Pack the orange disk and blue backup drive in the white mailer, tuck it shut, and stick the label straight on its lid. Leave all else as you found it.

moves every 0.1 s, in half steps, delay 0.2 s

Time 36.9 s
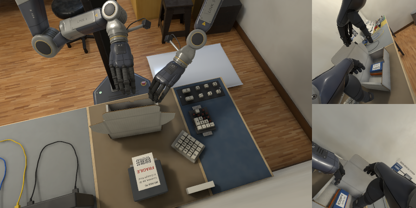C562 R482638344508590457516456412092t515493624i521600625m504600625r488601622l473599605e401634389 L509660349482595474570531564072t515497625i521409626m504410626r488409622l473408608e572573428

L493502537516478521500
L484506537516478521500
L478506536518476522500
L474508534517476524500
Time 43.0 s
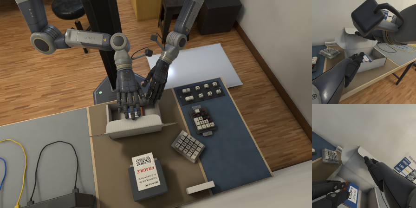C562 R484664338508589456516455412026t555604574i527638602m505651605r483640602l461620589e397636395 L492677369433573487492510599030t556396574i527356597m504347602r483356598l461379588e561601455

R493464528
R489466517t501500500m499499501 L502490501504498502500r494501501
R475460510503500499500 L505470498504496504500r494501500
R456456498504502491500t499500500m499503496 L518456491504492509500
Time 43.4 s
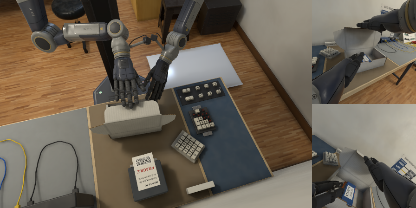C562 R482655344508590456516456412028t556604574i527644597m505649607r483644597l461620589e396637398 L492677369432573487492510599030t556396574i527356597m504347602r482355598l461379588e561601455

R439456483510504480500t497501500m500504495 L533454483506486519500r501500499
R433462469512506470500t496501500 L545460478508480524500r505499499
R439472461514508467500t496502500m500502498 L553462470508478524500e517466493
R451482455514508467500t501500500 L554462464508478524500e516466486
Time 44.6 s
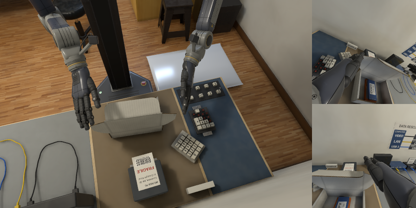C562 R460642325556579477484483403030t556604574i527643597m504653602r483645597l461620589e395637423 L516651343414538465455480587030t556396574i527356597m504347602r482355597l461379588e571582443

R487502478514508467500t497501500 L488470429508480524500
R487502478514508467500t494502501 L486474439506482519500l500499499
R489502481513506469500t499500500 L486480455505486513500l499497496
R488502483513506469500t496502500 L491488473502492510500
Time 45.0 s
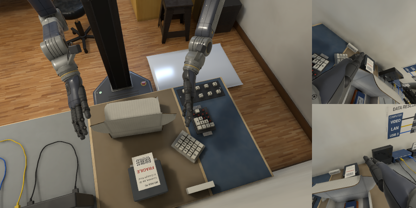C562 R459642319574565482476500403030t556604574i527643597m504653602r483645597l461620589e396637421 L515643327415524454448465578030t556396574i527356597m504347602r482355597l461381590e570585434

R490500484514508467500t499500500
R492502485516508468500t502499500 L497498501500498500500l499497496
R491502487516508468500t503499500
R491500487513508469500
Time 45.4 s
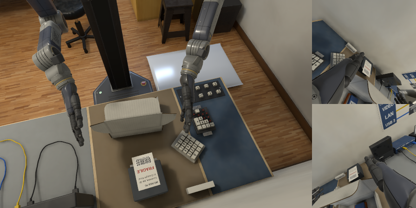C562 R458642315587547484473517405028t552605574i527643597m504653602r483645597l461620589e396638420 L514641321416520450446461575030t556396574i527356597m504347602r482355597l461380589e569588431

R490500488513506469500 L497498501
R494500490512506472500
R495502493508504479500
R495502497505502489500
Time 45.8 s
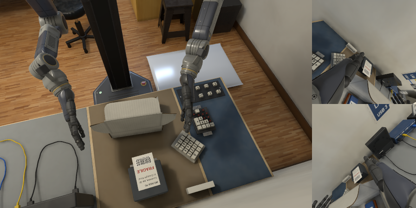C562 R457641312595527483475534409030t556604574i527643597m504653602r483645597l461620589e397638419 L514641321416520450446461574030t556396574i527356597m504347602r482355597l460380589e569589432

R497500501502502496500
hold
hold
hold
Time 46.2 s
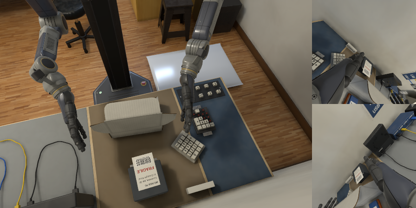C562 R456642311596521482475539411029t556604574i527643597m504653602r483645597l461620589e397638419 L514641321416520450446461574030t556396574i527356597m504347602r482355597l460380589e569589432

R497498501
R501498503 L497498501
R515500505500502500500 L487500496500502500500
R531502509 L476502490500504500500
R526502515500502500500 L476502499
R512500521 L479500514
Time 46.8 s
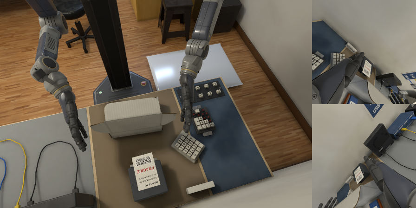C562 R458642311596521482475539411029t556604574i527643597m504653602r483645597l461620589e397638419 L513641321416520450446461575030t556396574i527356597m504347602r482355597l460380588e569590431

R505500531 L481498529
R503500539 L482498536
R504500542l499502497 L481498538
R507500539501500498500l499502497e518490540 L478500536l500498497
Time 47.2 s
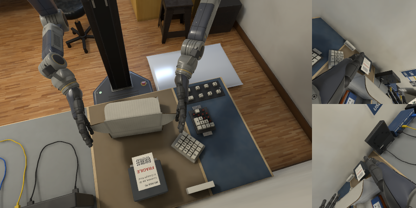C562 R462642315596521481474539412029t556604574i527643597m504653602r483645597l461620589e397637423 L509642323415521451447461575030t556396574i527356597m504347602r482355597l460379588e567594434

R512500535502502496500l499502497 L473500531499500502500
R520498532501504494500 L468498524499498506500
R530498530502504492500l499501498 L460498518500496509500l499501500
R538498528503504490500l499500499 L451496514499494511500l499504503
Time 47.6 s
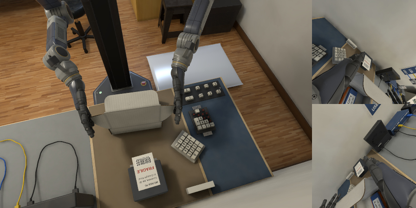C562 R462642323595521479472538412029t556604574i527643597m504653602r483645597l461623585e401635432 L506642330416521450446461575030t556396574i527356597m504347602r482355597l461376584e564599443

R540502522503506490500l498499500 L449498508499494511500l499504503
R539502515503506490500l498499500 L453500501500494509500l498501499
R539502511503504490500l498499499 L456502498498496508500l498499497
R534502508502502492500l498500498 L462500497l498498495
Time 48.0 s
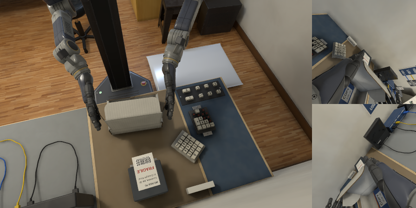C562 R469642328595518474469540414029t556604574i527643597m504653602r483645597l461624584e403633438 L498641333418517445444459572030t556396574i527356597m504347602r482355597l461378587e554612451

R520500505r500499501l499501496 L476500499500500504500l499498495
R511500505r499499502l498502495 Lm500501501l499498494
Rl499502495 Ll499497494
Rl500500498 Ll499498494
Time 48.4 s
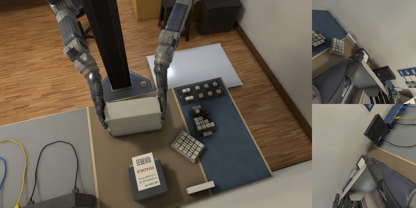C562 R474642329595515471467542415031t556604574i527644596m504654601r483647594l459624584e406632439 L492642332420515443442458570031t556396574i527356596m504345600r482352594l460377586e544621453

Ri500498502m500498503r499496506 Lm500502503l500501498
Rm500497503l501499502 Li500501501m500503503l500500499
Rm500497504l500499502 L487500503r500504505l500500501
R507504508i500498503m500497503r498495506l501499503 L487504505i500502502r500504506l500500502
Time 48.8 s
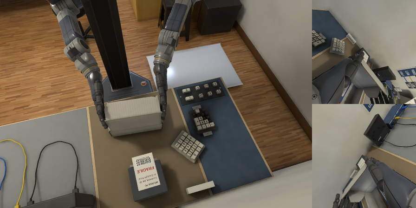C562 R475642329594515471467542415031t556604574i527645595m504655600r483649593l459625579e406632440 L492642332420515442442458570031t556396574i527355596m504345600r483352593l459375579e544621454

R505508512m500497504r498495506l501498503 L487506509m500503503r499505506
R505512522r498494506l501498503 L486510520i499502502m499503504r499506508l500501503
R503514535i499499501m499497503r498494506l500498503 L482514531i499502502m499503504l500502503
R502518541m498498502r498494507 L481518538m498503504r498507508l500502503
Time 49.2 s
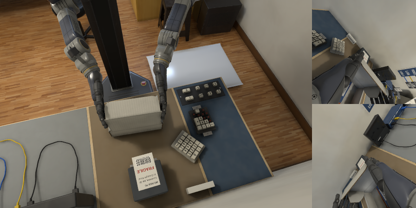C562 R474642330594515470467541415030t556604574i527644597m505654601r483648594l460625581e406632441 L492642333420515442442458570030t556396574i527356596m506346601r483351593l459374580e543621454

R502522541r497493508l500499503 L482522540i500499500m498503503r497507508l500503504
R503528539m498498502 L481528538i500499499l501503504
R502532537i500500499m498498502r497491509 L481532533r495507507
R503534530i500501499l500499500 L484534528r495507508l501500501
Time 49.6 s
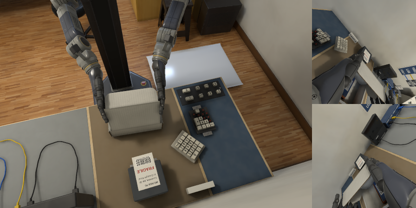C562 R473646337594515471467541415029t556604574i526643598m505653602r483647595l460624584e404629447 L491646340420515442441459570029t556396574i527357598m505347602r485352594l459376583e541621461

R504532524r497491509l500501498 L485532521m497502503r496508508
R505524516r497491509 L487524513i500500499r497509509
Rl500502498 Lm497501502
Rm498499501r498491509 Li500500499r498509509
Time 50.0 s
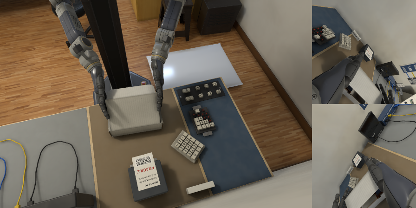C562 R472652343594515471467541415029t556604574i526644597m505652603r482645597l460622587e400627451 L490652345420515442442459570028t556396574i526359601m505347603r482353595l460377585e539620466

Li501496495m498502502
Rl500501498 Lm498504504r499508508
Rr500492508 Lm498504503r500508508
Rl500500499 Li500496495m498501500
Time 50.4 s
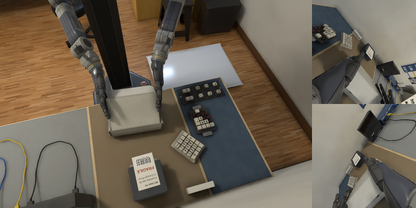C562 R472653343594515471467541415029t556604574i526644597m505652603r481644598l460624585e399627451 L490653346420515442442459570027t556396574i526362603m504347602r481355597l460377585e539620466

Rr501493507l500499501 Lr501508508
Lm498501501
Rm497500501r502494506 Lr501508508
Rr502495506
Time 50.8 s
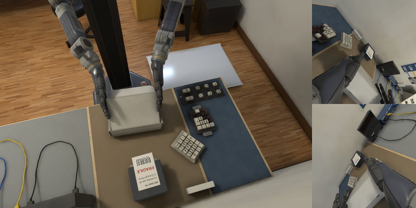C562 R472653343594515471467541415029t556604574i526644597m505653603r480643599l460623584e399627451 L490653346420515442442458570028t556396574i526360601m504348602r481356598l460377585e539620466

Lr501507508
Rm497497503r502496505
Rm497496505r502495505 Lr501506507
Rm497496504r502496504 Lm497501502
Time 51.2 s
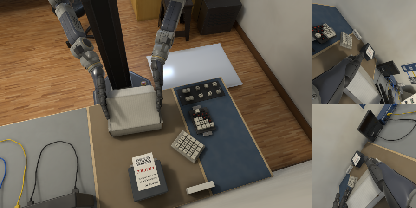C562 R472654343594515471467542415030t556604574i526644597m505655601r482643600l460623585e399627451 L490653346420515442442458570028t556396574i526359601m505348602r481356598l460377585e539620466

Rm497498502 Lr501506506e504498496
R506502505501496498500m497497503 L489502504501504503500m497501501
R504504506500492504500m497499500r502496504 L491504504502508496500r502506506
R501506507501488512500m497499501 L492508507505512489500m496501501
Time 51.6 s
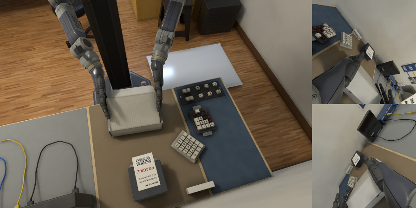C562 R472653343594515471467542415030t556604574i526644597m505654602r482643600l460623585e399627451 L490653346420515442442458570028t556396574i526359601m505346602r482356599l460377585e539620466

R500508509501482521500m496498501r502497503 L495510511507516481500e530486484
R497512510502480528500 L496512512510518476500e531484482
R495512511500480531500r502498502 L498512513512520472500e534482477
R495514511500480531500m496498503r502499501 L498514513511520470500r501505504e535482475
